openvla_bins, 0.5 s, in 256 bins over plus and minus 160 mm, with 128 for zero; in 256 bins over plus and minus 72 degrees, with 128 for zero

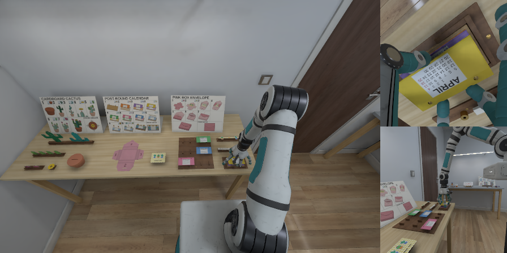R 317 227 992, 0 66 75, -2 -75 66, 61, tips 0 -38 147, 91 -30 145, 23 31 146, -23 31 146, -89 -29 145. Base. Camera 936, 0 -66 -75

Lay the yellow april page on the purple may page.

128 131 129 128 128 128 75 128 128 128 128 128 128 128 128 128 128 128 128 128 128 128 128 128 128
